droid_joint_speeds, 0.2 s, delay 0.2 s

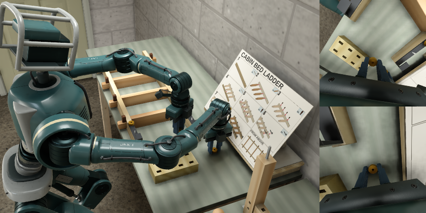R joints 82 21 -81 54 80 -90 -58, 608 -180 16, 0 0 -100, 100 0 0, 27. L joints 99 -14 -87 55 96 -96 9, 467 -136 132, 0 0 -100, 86 50 0, 24. Torso joints 267. Base. Camera 66 -1011 964, 28 75 -60, 94 -35 0

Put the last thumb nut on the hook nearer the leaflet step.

[0.04, 0.01, 0.02, 0.02, 0.01, -0.05, 0.01, 1.00, 0.00, 0.05, 0.00, 0.10, 0.00, 0.00, 0.14, 1.00, 0.000, 0.000, 0.000, 0.00]
